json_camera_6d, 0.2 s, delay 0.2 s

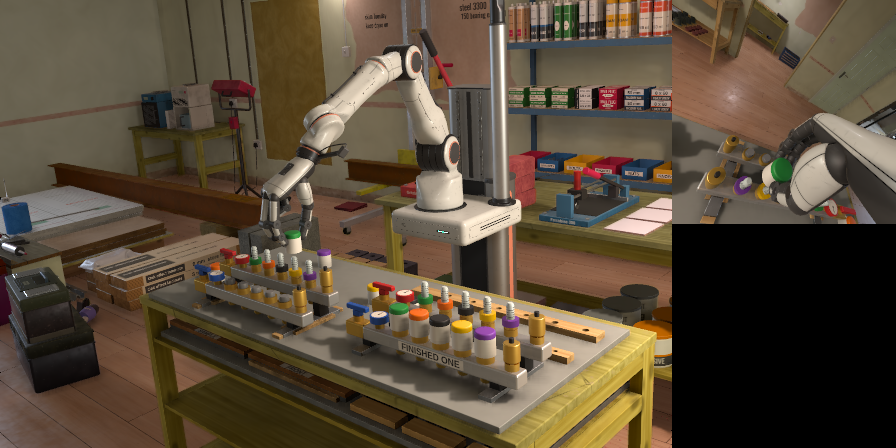R -111 29 1865, 10 96 27, -87 22 -45, 33, tips 21 39 177, 34 94 178, 9 92 178, -14 61 79, -31 59 73. Base. Camera 742, -8 -96 -27
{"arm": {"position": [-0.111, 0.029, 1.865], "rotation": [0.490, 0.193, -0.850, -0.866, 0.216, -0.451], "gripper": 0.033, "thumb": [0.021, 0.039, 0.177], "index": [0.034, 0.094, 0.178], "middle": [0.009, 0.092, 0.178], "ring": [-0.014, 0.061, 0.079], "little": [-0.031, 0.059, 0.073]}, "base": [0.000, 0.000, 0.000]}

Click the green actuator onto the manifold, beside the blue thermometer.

{"arm": {"position": [-0.204, 0.028, 1.906], "rotation": [0.404, 0.221, -0.888, -0.911, 0.190, -0.367], "gripper": 0.018, "thumb": [0.023, 0.061, 0.170], "index": [0.032, 0.081, 0.175], "middle": [0.009, 0.083, 0.174], "ring": [-0.014, 0.061, 0.079], "little": [-0.030, 0.059, 0.073]}, "base": [0.000, 0.000, 0.000]}
